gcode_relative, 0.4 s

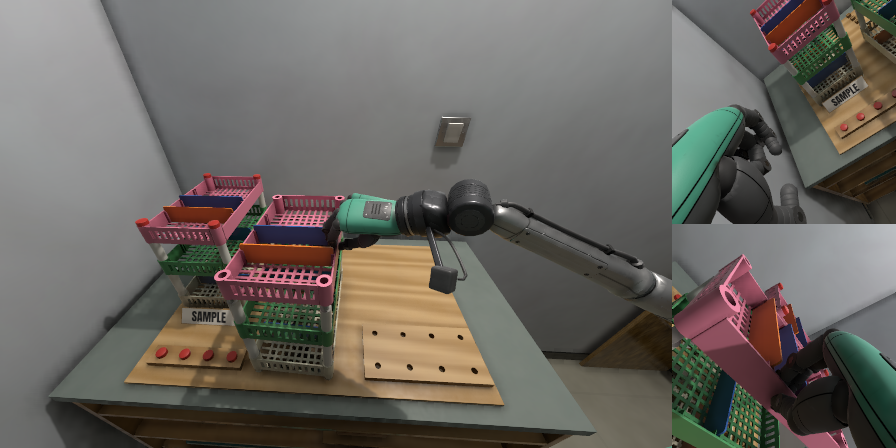R 426 -49 1175, 45 30 -84, 18 89 41, 0, tips 15 42 123, 23 52 125, 6 54 126, -10 43 56, -22 42 51. L 227 446 1242, 0 0 -100, -99 15 0, 19, tips 17 -23 107, 17 -71 107, 7 -44 74, -10 -40 66, -21 -39 60. Base. Camera 100 -9 1442, 83 -9 -56, -10 -99 0

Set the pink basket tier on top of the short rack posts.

T1 G91 G1 X0.2 Y0.0 Z-11.3
T1 M100 (thumb) 1.1 -0.1 0.0
T1 M100 (index) 0.1 0.8 1.0
T1 M100 (middle) 0.0 -0.2 -1.0
T2 G91 G1 X0.0 Y0.0 Z0.0 A0.0 B0.0 C0.0 S18.9
